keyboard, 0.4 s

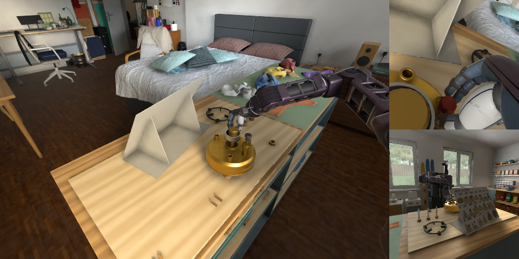R 153 439 622, -16 99 -7, -41 0 91, 23, tips 13 22 105, 20 58 105, 6 57 105, -9 34 48, -19 35 43. Base. Camera 573, -1 58 82, 100 1 0

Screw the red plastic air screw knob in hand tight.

> a1 q5 z5 ring 0 0 4 little 1 -2 4
